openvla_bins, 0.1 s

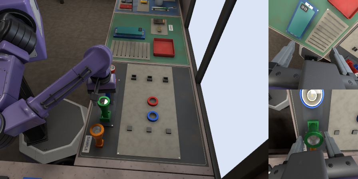R -116 44 754, -5 66 75, 99 -4 10, 56. L -17 -446 1040, -4 66 75, 35 72 -60, 94. Base. Camera 722, 4 -66 -75

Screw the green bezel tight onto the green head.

128 128 128 128 128 128 151 128 128 128 128 128 128 255 128 128 128
